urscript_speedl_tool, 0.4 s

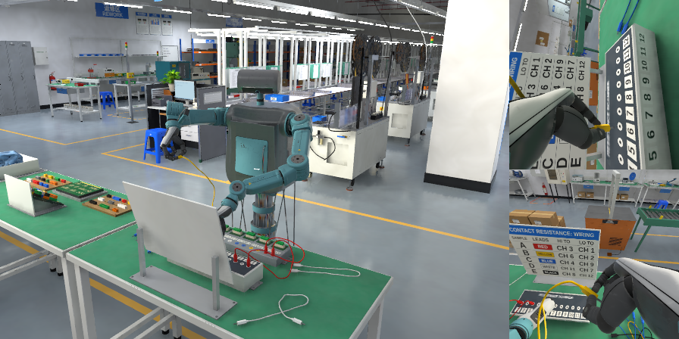R -298 425 1567, 54 81 -25, -74 31 -60, 0, tips 18 35 106, 19 56 108, 7 44 63. L -141 714 1419, 14 82 -55, 94 5 33, 0, tips 16 -36 124, 16 -56 125, 7 -45 62. Base. Camera 832, 0 28 96, 100 -1 0

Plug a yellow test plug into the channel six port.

speedl(in_tool([0.000, 0.000, 0.000, 0.00, 0.00, 0.00]), a=5) # right
rq_move(255) # right
set_thumb([0.000, 0.000, 0.000]) # right
set_index([0.000, 0.000, 0.000]) # right
set_middle([0.000, 0.000, 0.000]) # right
speedl(in_tool([0.010, -0.002, 0.021, -0.01, 0.00, -0.02]), a=5) # left
rq_move(254) # left
set_thumb([0.000, 0.000, 0.000]) # left
set_index([0.000, 0.000, 0.000]) # left
set_middle([0.000, 0.000, 0.000]) # left
set_base([0.000, 0.000, 0.000])
